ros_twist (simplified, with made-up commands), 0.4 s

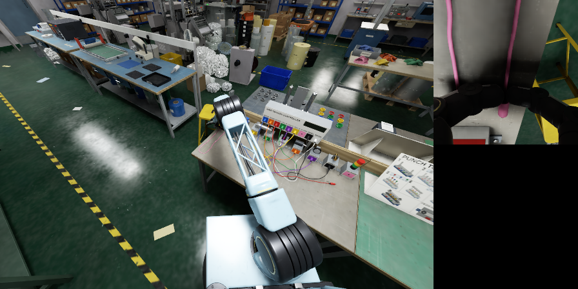R 978 116 5, 21 -8 -98, 58 82 6, 2, tips 0 -14 158, 30 125 156, 0 11 160, -30 124 157. Base. Camera 17 200 902, 65 -3 -76, -5 -100 0

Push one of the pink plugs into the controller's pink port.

twist: {linear: {x: 0.000, y: 0.000, z: 0.000}, angular: {x: 0.00, y: 0.00, z: 0.00}}
gripper: {position: 0.000}
thumb: {thumb_x: 0.000, thumb_y: 0.004, thumb_z: -0.005}
index: {index_x: 0.000, index_y: -0.013, index_z: 0.010}
middle: {middle_x: 0.000, middle_y: -0.011, middle_z: -0.008}
ring: {ring_x: 0.000, ring_y: -0.008, ring_z: 0.008}
cmd_vel: {linear: {x: 0.000, y: 0.000}, angular: {z: 0.000}}
